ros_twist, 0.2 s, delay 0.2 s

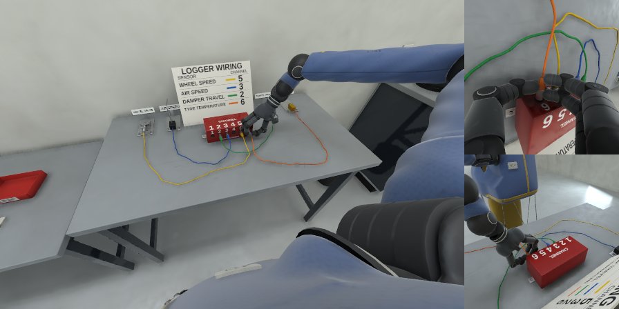R 672 -350 894, 4 54 -84, 1 84 54, 5, tips 0 -15 158, 15 12 160, -15 13 160. Camera 126 -38 1435, 62 -25 -74, -38 -93 0

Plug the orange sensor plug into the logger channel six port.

twist: {linear: {x: 0.001, y: 0.000, z: 0.000}, angular: {x: 0.00, y: 0.00, z: 0.00}}
gripper: {position: 0.000}
thumb: {thumb_x: 0.000, thumb_y: 0.000, thumb_z: 0.000}
index: {index_x: 0.000, index_y: 0.000, index_z: 0.000}
middle: {middle_x: 0.000, middle_y: 0.000, middle_z: 0.000}
